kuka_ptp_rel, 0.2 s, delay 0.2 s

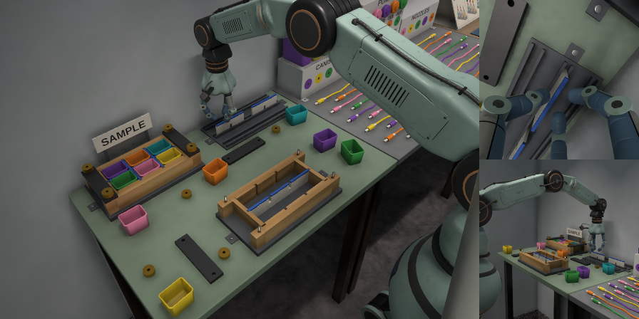R joints 0 57 50 0 65 1, 654 5 848, 0 0 -100, 100 -1 0, 26, tips 0 -21 146, 18 10 147, -18 10 146. Torso joints 251. Base. Camera -93 534 1496, 59 -46 -67, -65 -76 -5

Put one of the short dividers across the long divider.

PTP_REL {A1 -0.04, A2 0.26, A3 -0.03, A4 -0.01, A5 -0.22, A6 0.04}
GRIP(17.2)
SET_thumb({thumb_x 0.0, thumb_y 2.0, thumb_z 0.0})
SET_index({index_x -2.1, index_y -1.0, index_z 0.0})
SET_middle({middle_x 1.6, middle_y -1.0, middle_z 0.0})
